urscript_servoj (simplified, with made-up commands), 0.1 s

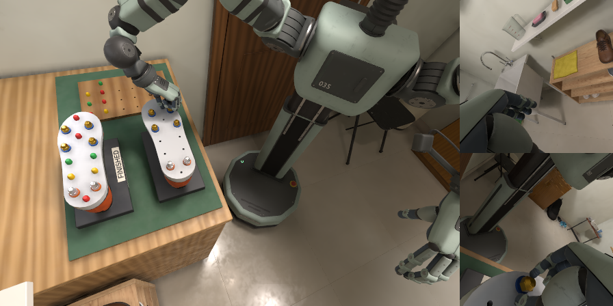R joints 136 31 -48 87 -69 -66 -110, 342 -438 192, 1 0 -100, -35 94 -1, 15, tips 12 20 104, 13 59 105, 5 37 62, -8 34 56. L joints 150 21 49 97 56 -17 -17, 546 135 380, 0 0 -100, -100 0 0, 81, tips 13 10 103, 18 -89 104, 3 -89 105, -11 -90 102. Torso joints 811. Base. Camera 750 -158 737, -53 -8 -84, -38 91 15
right: servoj([2.3761, 0.5388, -0.8376, 1.5197, -1.2026, -1.1499, -1.9192])
right: rq_move(208)
right: set_thumb([0.012, 0.020, 0.104])
right: set_index([0.013, 0.059, 0.105])
right: set_middle([0.005, 0.037, 0.062])
right: set_ring([-0.008, 0.034, 0.056])
left: servoj([2.6173, 0.3710, 0.8534, 1.6910, 0.9698, -0.3046, -0.2930])
left: rq_move(0)
left: set_thumb([0.013, 0.010, 0.103])
left: set_index([0.018, -0.089, 0.104])
left: set_middle([0.003, -0.089, 0.105])
left: set_ring([-0.011, -0.090, 0.102])
set_torso([0.811])
set_base([0.000, 0.000, 0.0000])

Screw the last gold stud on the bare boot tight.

right: servoj([2.2691, 0.4101, -0.8389, 1.4737, -1.2349, -1.2623, -2.2211])
right: rq_move(226)
right: set_thumb([0.013, 0.024, 0.104])
right: set_index([0.013, 0.055, 0.105])
right: set_ring([-0.008, 0.034, 0.055])
left: servoj([2.6176, 0.3718, 0.8530, 1.6903, 0.9697, -0.3059, -0.2942])
set_base([0.000, 0.000, 0.0005])
